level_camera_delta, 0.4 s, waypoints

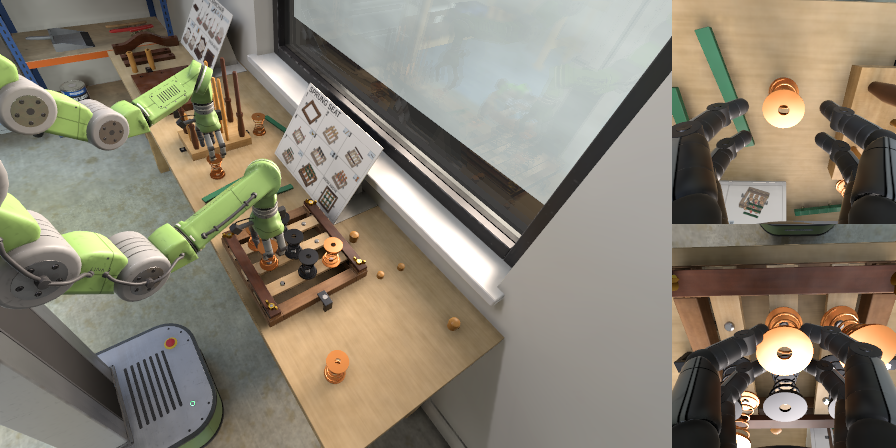R -109 800 601, 0 100 -1, -56 1 83, 28, tips 19 -21 146, 18 23 146, -18 22 146, -18 -21 145. L -346 795 1003, 0 100 0, -55 0 83, 68, tips 18 42 147, 18 -42 146, -18 -42 147, -18 42 146. Base. Camera 911, 7 75 66, 100 -9 0

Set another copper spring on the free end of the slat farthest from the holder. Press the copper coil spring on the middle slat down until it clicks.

R499501500500500500486t500505498i500490497m501490497r501509497 L500514500500501500491t500495500i500505500m500505500r500495500 B500500500
